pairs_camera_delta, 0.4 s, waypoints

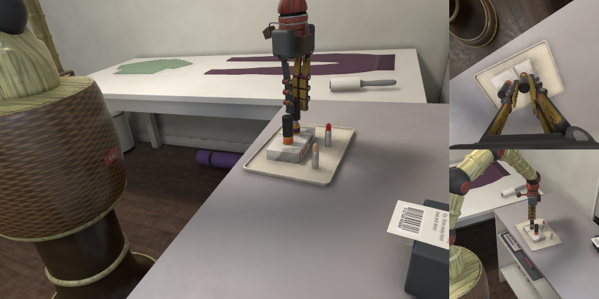R 174 -114 768, 12 88 45, 80 -36 49, 23. Camera 384, -12 -88 -46

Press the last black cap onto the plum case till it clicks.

position x=+2 y=+15 z=+8 rotation rx=+0.0 ry=+0.1 rz=-0.2 grip=-23
